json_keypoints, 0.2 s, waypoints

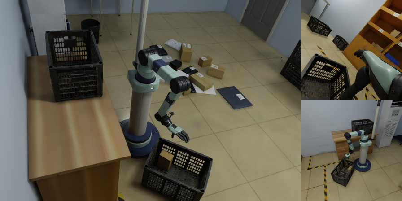R 467 160 511, 45 24 -86, 73 45 51, 96, tips 16 -27 114, 21 120 115, 4 121 116, -13 122 113, -28 117 92. Camera 1413 -630 1925, -66 34 -67, 35 93 13
{"arm": {"points": [412.2, 131.3, 613.9, 424.2, 134.2, 481.2, 509.0, 186.4, 540.8], "thumb": [15.5, -26.6, 114.4], "index": [21.1, 120.1, 115.0], "middle": [4.1, 121.1, 116.1], "ring": [-12.8, 121.6, 112.6], "little": [-28.5, 117.3, 91.8]}}

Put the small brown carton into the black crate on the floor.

{"arm": {"points": [413.1, 128.8, 620.1, 431.4, 139.1, 488.5, 514.6, 185.4, 554.8], "thumb": [15.4, -26.6, 114.4], "index": [21.2, 120.3, 115.4], "middle": [4.1, 121.3, 116.1], "ring": [-12.7, 121.8, 112.3], "little": [-27.8, 117.4, 92.1]}}
